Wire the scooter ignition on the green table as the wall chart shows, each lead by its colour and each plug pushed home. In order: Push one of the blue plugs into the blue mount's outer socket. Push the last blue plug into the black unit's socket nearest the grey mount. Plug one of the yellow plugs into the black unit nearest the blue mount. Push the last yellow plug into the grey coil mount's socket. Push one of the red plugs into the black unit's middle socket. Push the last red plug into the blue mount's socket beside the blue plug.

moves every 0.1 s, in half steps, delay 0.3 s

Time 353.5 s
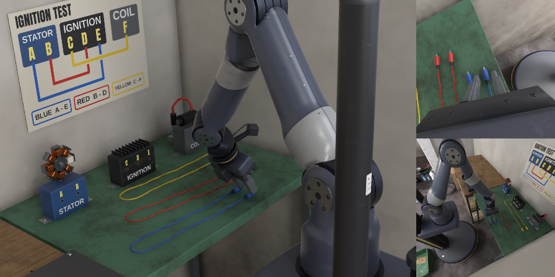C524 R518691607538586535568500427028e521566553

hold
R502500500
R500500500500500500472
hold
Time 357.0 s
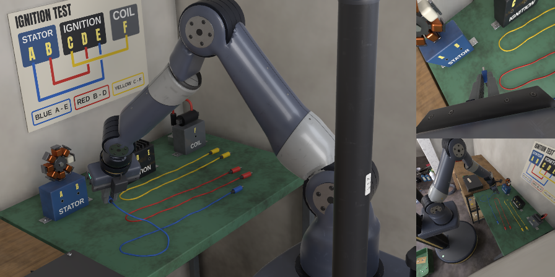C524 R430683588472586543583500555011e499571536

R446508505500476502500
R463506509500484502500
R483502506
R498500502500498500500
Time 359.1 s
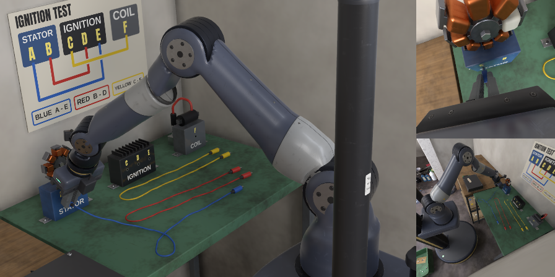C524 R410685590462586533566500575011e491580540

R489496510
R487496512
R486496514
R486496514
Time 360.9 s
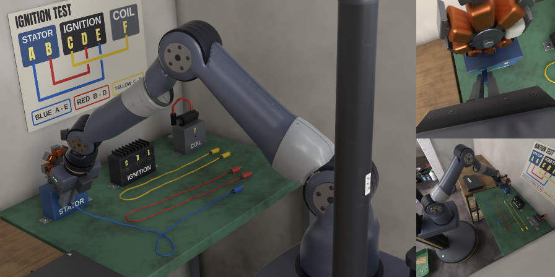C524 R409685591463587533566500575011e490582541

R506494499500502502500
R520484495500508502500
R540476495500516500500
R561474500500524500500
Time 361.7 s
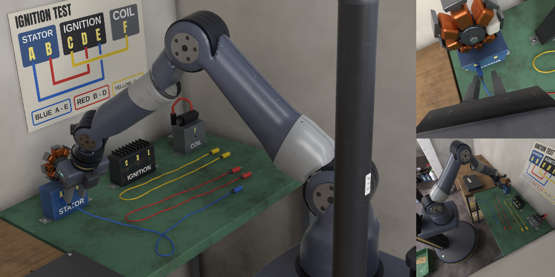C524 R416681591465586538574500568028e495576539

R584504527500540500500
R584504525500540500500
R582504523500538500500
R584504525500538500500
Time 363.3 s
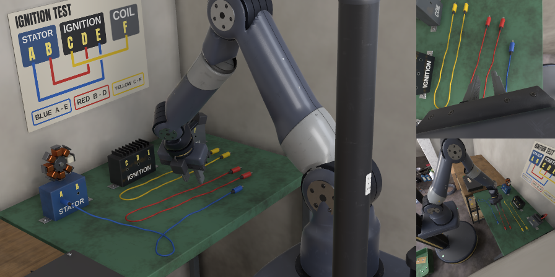C524 R489683610521586546590502457028e515566547

R560520512500532500500
R544516508500524500500
R525512505500516500500
R512506500
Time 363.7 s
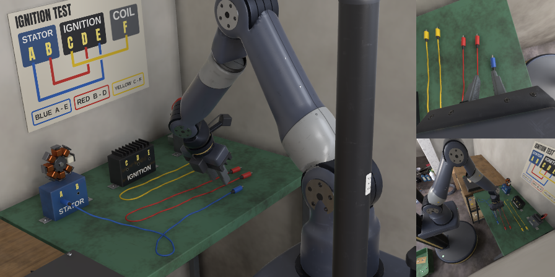C524 R503687613531587539577501436028e517567552

R504500499
hold
hold
hold
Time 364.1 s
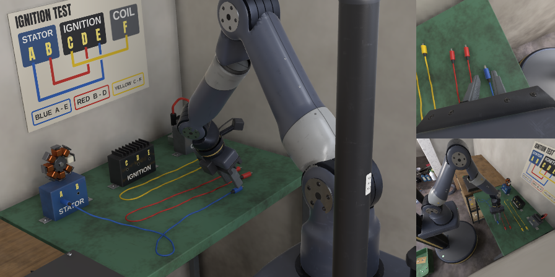C524 R509689615536587534568501426028e518569556

hold
R500500498
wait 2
R504512501
R509524505500500498500
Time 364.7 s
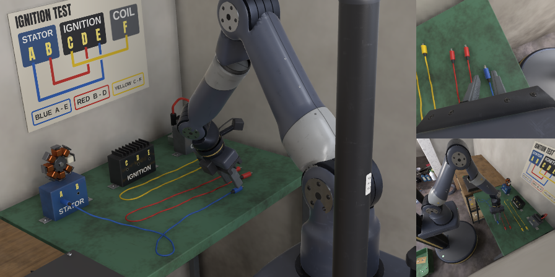C524 R509689615536587535568501426028e518569556

R509526505
R506520503
R504512501
hold
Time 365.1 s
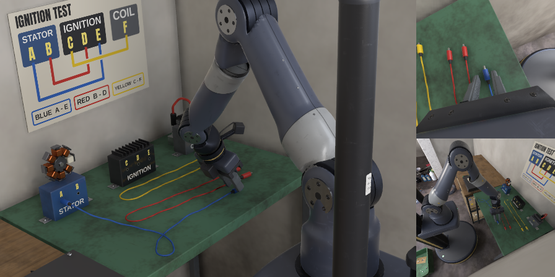C524 R510693615537586534568500426028e517571557

hold
R500500500502500500472
hold
hold
hold
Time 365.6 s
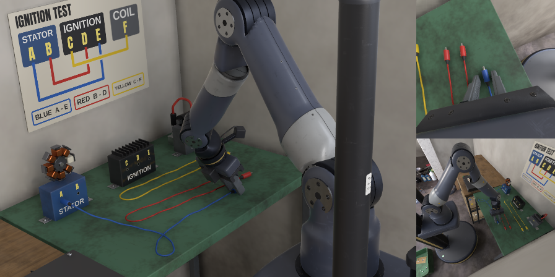C524 R510695616537586534568500426028e516573559

hold
hold
hold
hold
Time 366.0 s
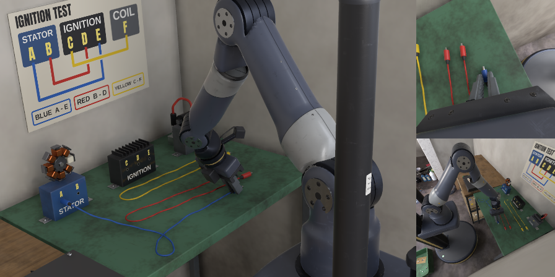C524 R510695615538586535568500426011e516573559

R496486503500492500500
R489472508500484500500
R482464513500476500500
R472462516500468500500
R466468519500462502500
R464476519500462502500
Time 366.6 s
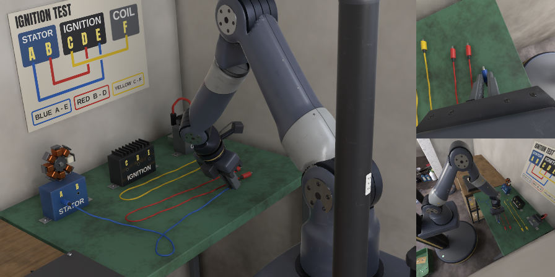C524 R508690617534586539575500434011e517570556

R466482521500462500500
R464486521500462500500
R462490519502462500500
R462494519502462500500
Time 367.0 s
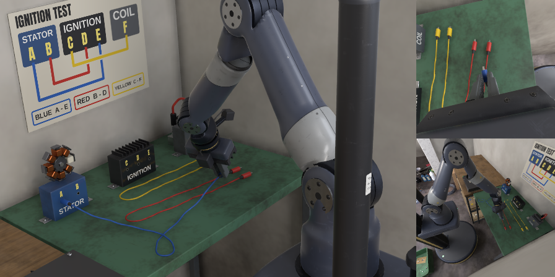C524 R501685621523586545589500454011e519567554

R462496519500462500500
R464498519500462502500
R462498517500462502500
R462498517500462500500
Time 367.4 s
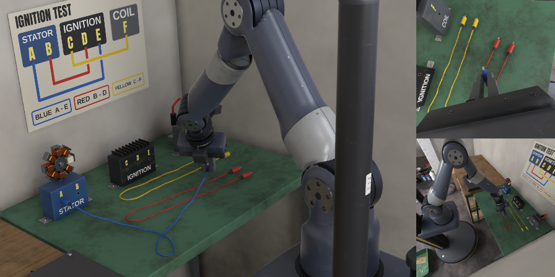C524 R493684625510586550598500482011e520567554

R462498517500462500500
R462498517500462500500
R464498517502462500500
R464498517502462502500
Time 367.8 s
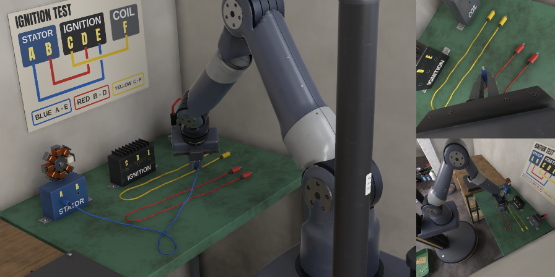C524 R484684630495586551599500510011e520568555

R462498517500462502500
R460498518500462500500
R460500518500460500500
R458502518500462500500
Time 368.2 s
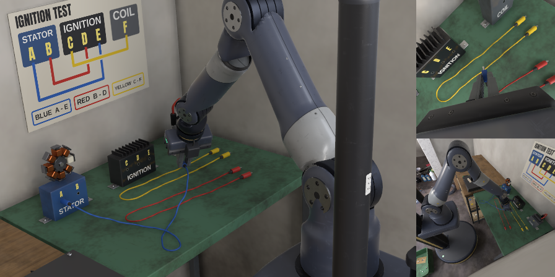C524 R475684634479586547591501541011e520571559

R457504522502462500500
R457504522502464500500
R464506519500472500500
R472506516500482500500
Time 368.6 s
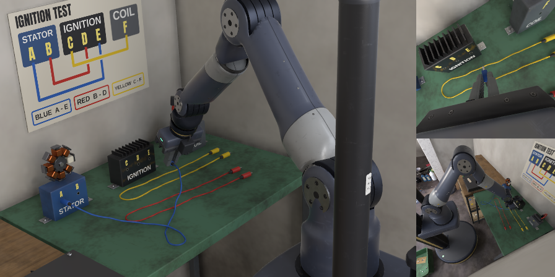C524 R467684638468586540578500562011e519574563

R485504510
hold
R502498498500498502500
hold
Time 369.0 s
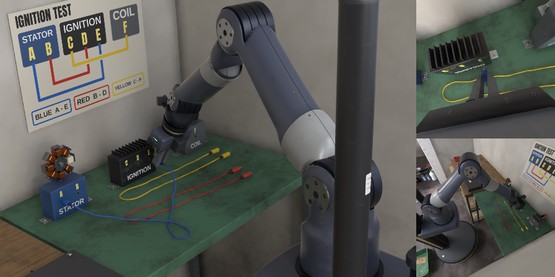C524 R459686642462586534566500575011e517580568

R502498500500500500500
hold
hold
hold
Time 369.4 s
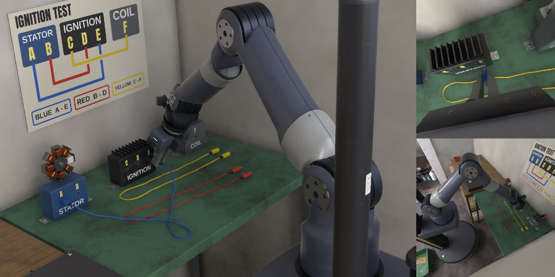C524 R459686642461586533565501576011e517580568

R500498500
R497498505
R495498507
R493498507
R493496505
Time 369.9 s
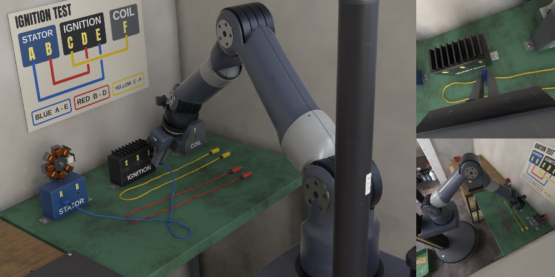C524 R459686643461586533565500576011e516580568

R493498507
R491498507
R489498510
R487498512
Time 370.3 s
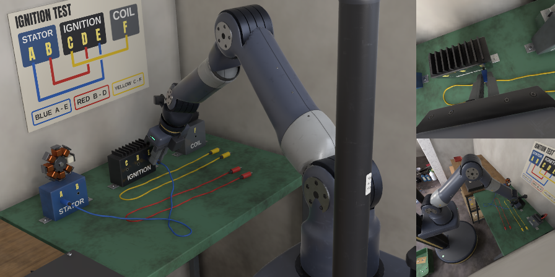C524 R457686644461586533566500576011e516582569

R485498512
R485498512
R484498514
R500500500502500502500
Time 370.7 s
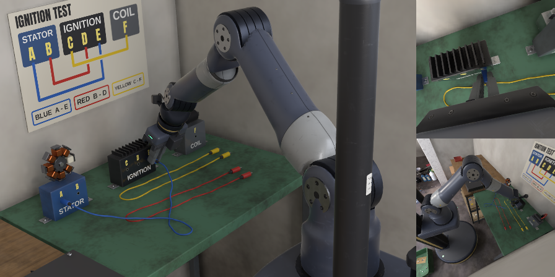C524 R456686645462587532565501576011e515583570

hold
hold
hold
hold
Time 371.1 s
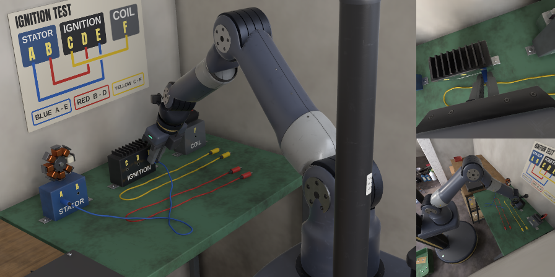C524 R456686645462587533566500576011e515583569

hold
R502498500
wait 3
R500498500500500500517
hold
R500500498502500502500
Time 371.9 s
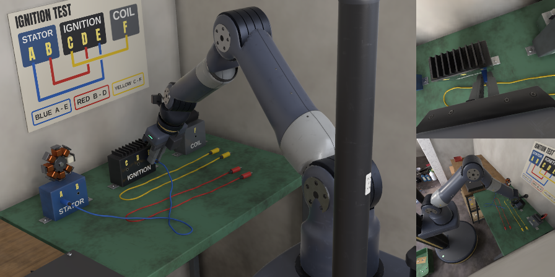C524 R456686645462587533565500576011e515583569

R502498498
R506494497500502500500
R516484496500508500500
R526478498500516500500
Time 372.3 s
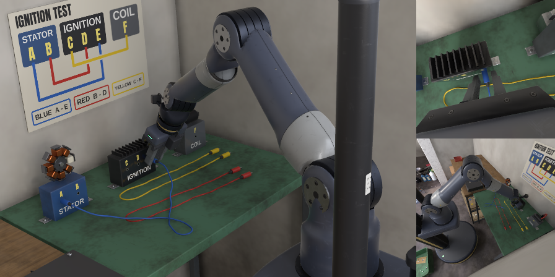C524 R456686645462586533565500576028e515583569

R535478507500526500500
R541482517500532500500
R542490525500536500500
R540494529500538500500
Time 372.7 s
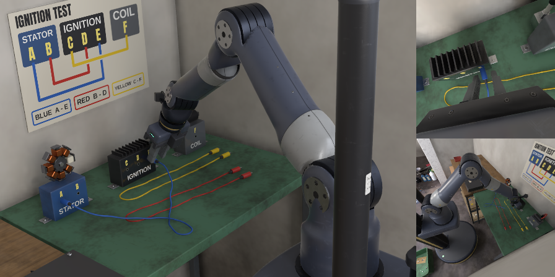C524 R460683645465586536572500570028e517579567

R539498531500538500500
R539500533500538500500
R537502533500538502500
R537502533500536502500
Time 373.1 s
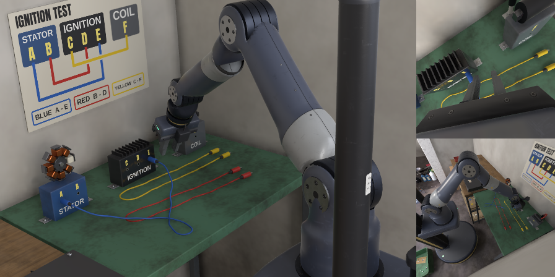C524 R468681650474586544586500551028e518578567

R539504533500538500500
R537504533500538500500
R535502534500538500500
R537504533500538500500
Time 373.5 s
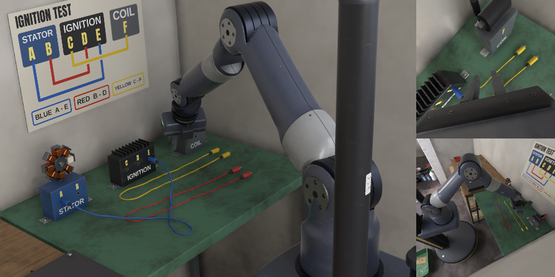C524 R476682657486586549597501525028e518581569

R537504531500538500500
R538508529500538500500
R536508529500536500500
R536512527500536500500
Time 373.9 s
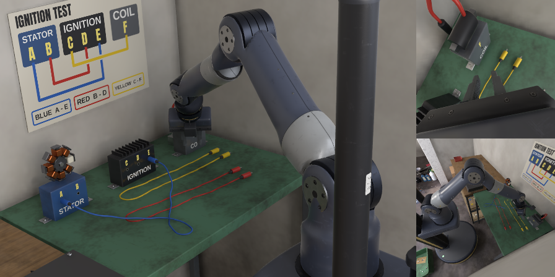C524 R483683665501586551600501497028e518585573

R532516524500536500500
R529518520500532500500
R522516515500524500500
R513512508500516500500
